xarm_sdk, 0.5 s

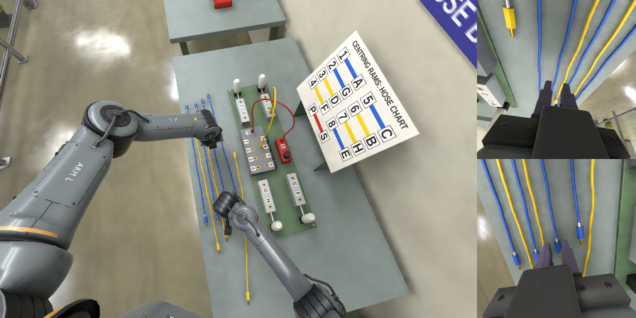R 329 101 51, 12 8 -99, 52 -85 0, 20. L 587 258 77, 33 20 -92, -53 85 0, 20. Base. Camera 213 16 932, 35 11 -93, 29 -96 0
right.set_servo_cartesian([328.5, 100.7, 51.2, -179.9, -8.0, 31.6])
right.set_gripper_position(177)
left.set_servo_cartesian([586.8, 258.5, 77.2, -179.9, 22.9, -148.2])
left.set_gripper_position(177)
base.move(0.0, 0.0, 0.0)

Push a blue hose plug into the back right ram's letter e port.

right.set_servo_cartesian([321.4, 96.3, 20.9, -179.9, -8.1, 31.7])
left.set_servo_cartesian([586.9, 258.4, 77.3, -179.9, 22.9, -148.2])
base.move(0.1, -0.2, 0.0)
